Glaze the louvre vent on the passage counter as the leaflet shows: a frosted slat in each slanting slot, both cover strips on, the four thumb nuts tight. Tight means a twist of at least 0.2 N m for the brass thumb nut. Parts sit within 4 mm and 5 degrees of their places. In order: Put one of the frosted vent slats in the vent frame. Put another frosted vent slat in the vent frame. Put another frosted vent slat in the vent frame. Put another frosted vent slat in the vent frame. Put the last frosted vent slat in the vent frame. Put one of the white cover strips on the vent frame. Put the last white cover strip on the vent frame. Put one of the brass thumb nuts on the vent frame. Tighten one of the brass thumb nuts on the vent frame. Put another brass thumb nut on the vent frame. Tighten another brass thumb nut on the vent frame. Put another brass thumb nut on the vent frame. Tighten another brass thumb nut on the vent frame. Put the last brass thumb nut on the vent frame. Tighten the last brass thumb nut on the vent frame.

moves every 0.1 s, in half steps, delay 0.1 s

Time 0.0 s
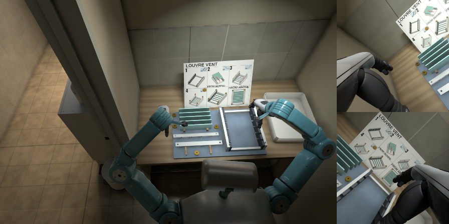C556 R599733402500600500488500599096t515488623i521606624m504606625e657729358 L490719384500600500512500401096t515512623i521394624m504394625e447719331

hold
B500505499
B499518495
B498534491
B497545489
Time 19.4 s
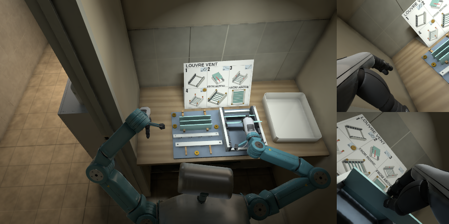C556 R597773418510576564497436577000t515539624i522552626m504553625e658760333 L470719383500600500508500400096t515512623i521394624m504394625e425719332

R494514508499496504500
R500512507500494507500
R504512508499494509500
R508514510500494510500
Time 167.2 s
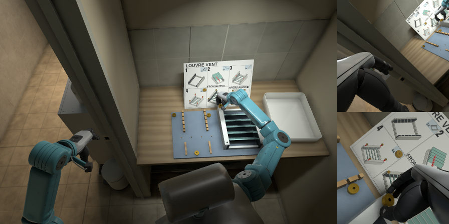C556 R571781453500600501463500593032t515523625i521570626m504570625e619742370 L430677330500600500493500400096t515512623i521394624m504394625e405684266

hold
R503500500t500503500i500497500m500497500
Rt500505500i500494500m500495500
Rt500505500m500495500
Rt500505500i500494500m500495500
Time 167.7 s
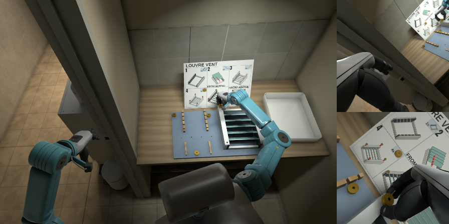C556 R571781453500600501464500593024t515527625i521566626m504566625e619742370 L430677330500600500492500400096t515512623i521394624m504394625e405684266

Rt500505500i500499500m500495500
Rt500500499m500495500
Rt500499500m500495500
Rt500508498i500494498m500498499
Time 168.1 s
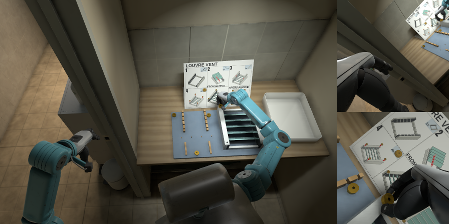C556 R571781453500600501464500593021t515528624i521566626m504561626e619742370 L430677330500600500492500400096t515512623i521394624m504394625e405684266

Rt502523493i500485495m500495497
Rt503530489i499481493m500493496
R498500499500506500500t503528490
R498500499498544499500i499481493m501493497
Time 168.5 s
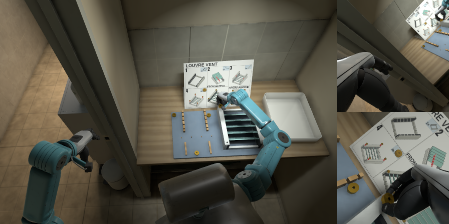C556 R571781453500600500465500594016t514531624i521564625m504560625e619742370 L430677330500600500492500400096t515512623i521394624m504394625e405684266

R500500500497586500500t504527489i499480493
R500500500500606500500t506529488i499479492m501492496
R500500500501612498500t510532486i498478491m500489495
R502500501501612498500t513535484i498476490m500487494
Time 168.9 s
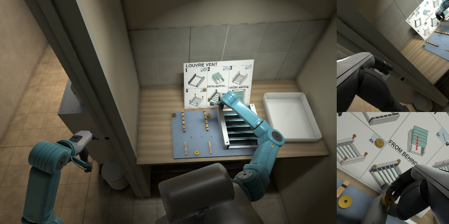C556 R571781453500600500523501597015t507532623i522563625m504562625e614746373 L430677330500600500493500400096t515512623i521394624m504394625e405684266

R500500500500604500500t512526490i497482493m500491496
R494498501500566500500t505507498i498494498m500502501
Rt502493502i499502500m500509504
R493498503501504498500t501490503i501504501m500510504
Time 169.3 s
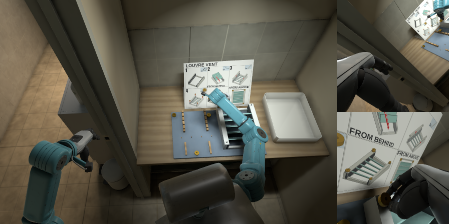C556 R572781453500600500575500567003t506540621i522560624m504555622e598750380 L430677330500600500492500400096t515512623i521394624m504394625e405684266

Rt501491502i501505501m500507502
Rt502494501i500504500m500505500
Rt503492501i500506500m500506500
Rt506491501i499506500m500507500
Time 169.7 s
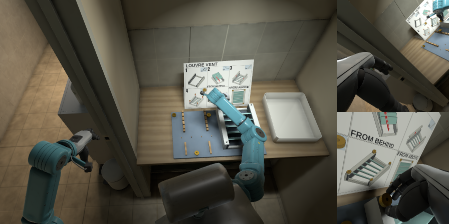C556 R571781453501600500575499566022t507529623i523566625m504565625e597750381 L430677330500600500493500400096t515512623i521394624m504394625e405684266

Rt506493501m500506500
Rt505497500
Rt503499500i499501500
Rt502500500
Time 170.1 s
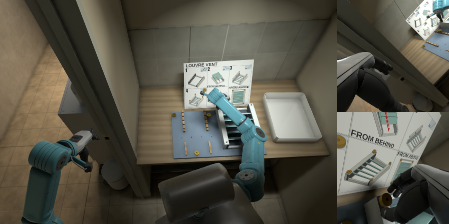C556 R571781453500600500575500566034t514522624i521571625m504571625e597750381 L430677330500600500492500400096t515512623i521394624m504394625e405684266

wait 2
R494500501t501500500
R489500505499492502500
R490500503499454502500
R497500500500414500500
